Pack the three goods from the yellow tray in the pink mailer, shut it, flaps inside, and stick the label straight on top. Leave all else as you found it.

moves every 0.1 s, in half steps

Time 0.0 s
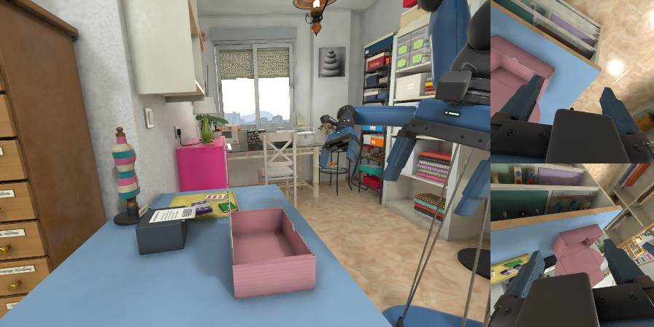C512 R573546435458565437558466426094e674505447 L565536332472595511537521409094e655506342

hold
R497482507515488511500 L499488503506488501500
R491454518540468531500 L497468507511470502500
R484440533554454540500 L495456511516458501500
R476444546560448542500 L495454513518456502500
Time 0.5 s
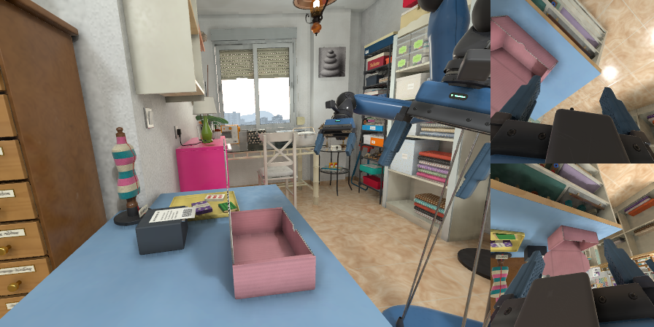C512 R570536440456573448579504439094e672505447 L564529333468594512557529423094e655506342

R469454557560446539500 L494456516518456502500
R465464562560446534500 L491458518518456502500
R465470565559444530500 L490460521520458501500
R465470565561442526500 L491458523522458500500
R464472568562442523500 L491458523522458500500
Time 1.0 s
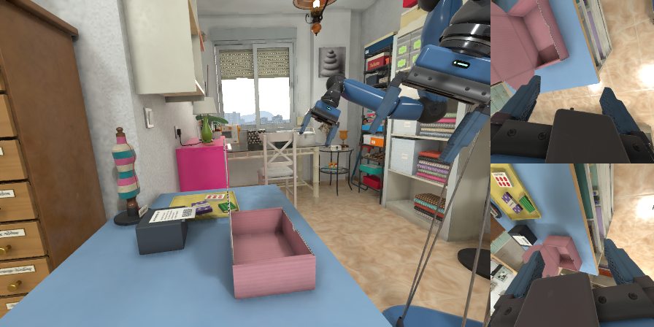C512 R561526458455584470587548504094e659506451 L562517339461591515582542460094e652505342

R464474568560440520500 L491460523520458501500
R464474568560438517500 L490460524522458500500
R464474568562438513500 L491460526524458500500
R464472568562438509500 L491460523524460500500
R464470568562438506500 L491460523523460499500
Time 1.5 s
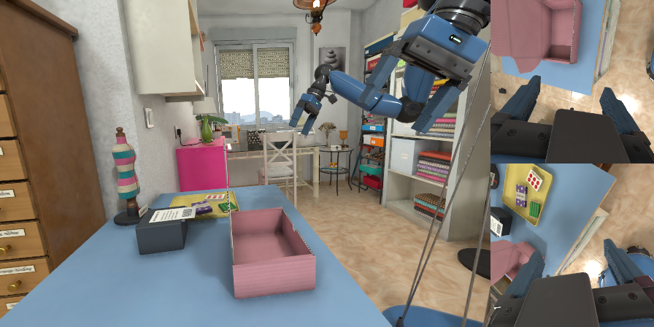C512 R551520475454589491561538570094e645505457 L560507345455588517589546500094e649505342

R464468568563436503500 L491458523524460500500
R466464567562436499500 L491458523524460500500
R477472547544454497500 L494470516519470499500
R489488520519480499500 L497488507
hold
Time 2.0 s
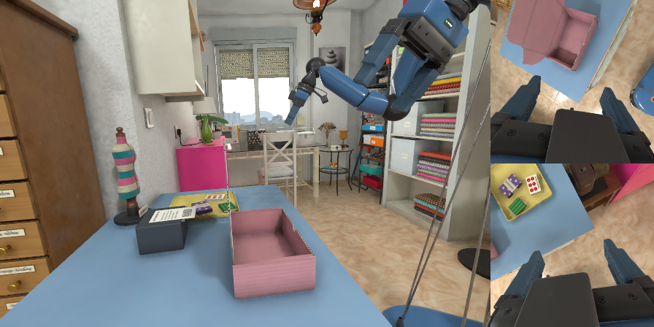C512 R544513489454588509520500598094e635503460 L557499350450585518584542533094e645504343

R502498499
hold
hold
hold
B504500503
B510499508
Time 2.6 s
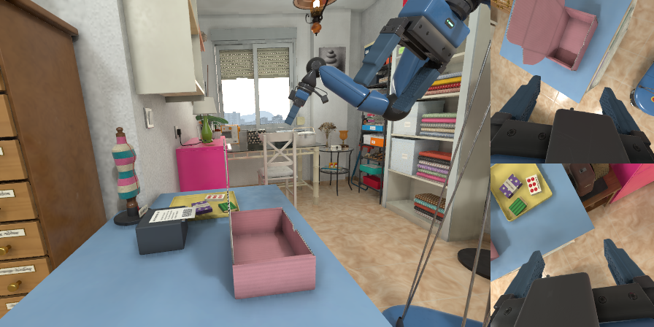C512 R544513489454588509520500598094e635503460 L558499349450585518584543533094e644504343

B516499513
B521499517
B526499520
R496502498502500499500 B529499524
B532499526
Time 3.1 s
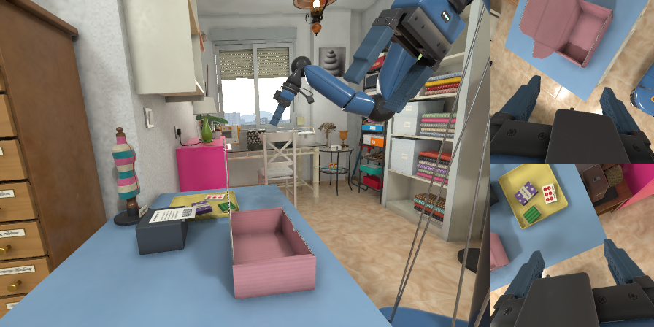C512 R525513478453588506513500599094e618503456 L549499340449585515582543539094e636504340

B533499527
B533499528
B533499527
B531499525
B528499523
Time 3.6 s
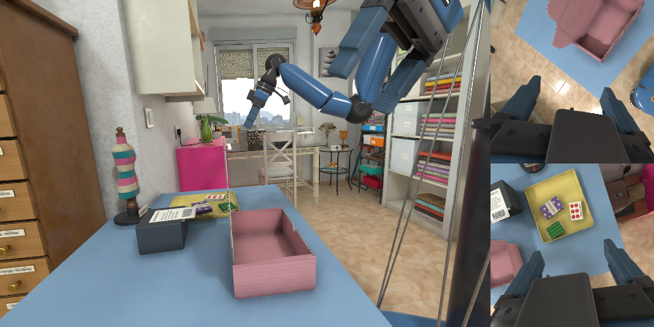C512 R499513461453588502503500600094e594503448 L537499326448585509577542547094e624504335

B524499520
B519499515
B512499511
B506500506
hold
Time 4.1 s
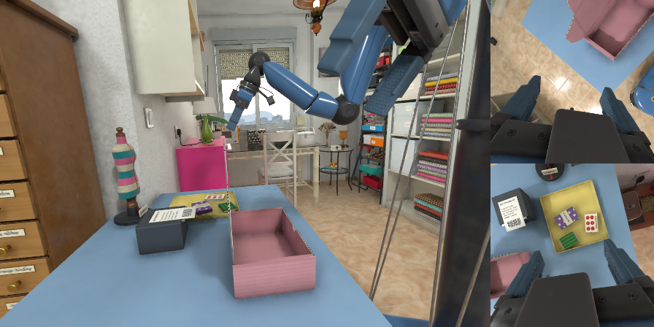C512 R487513451453588499498500600094e583503444 L532499318448585507575542551094e619504332

hold
hold
hold
hold
hold
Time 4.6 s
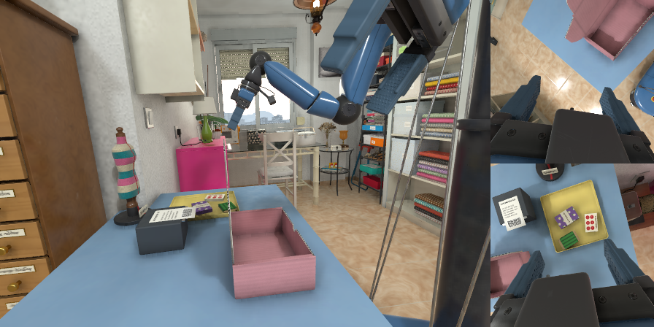C512 R488513451453588499498500600094e583503444 L532499318447585506575543551094e619504332

R500506500e500508500 L500506500e500508500
R503518501e500520500 L503518501e500520500
R503532501e500532500 L503532501e500532500
R500542500e502540499 L500542500e503540501
R500552500e504542499 L500552500e507542503
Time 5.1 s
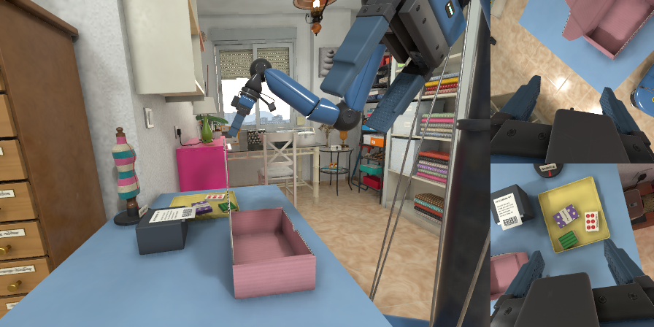C512 R488520451453588499498500600094e583509444 L532506318447585506575543551094e619510332

R500550500e504542499 L500550500e507542503
R500542500e502540499 L500542500e503540501
R500534500e498538501 L500536500e497538499
R500536500e498538501 L500536500e497538499
R500538500e500540500 L500538500e500540500
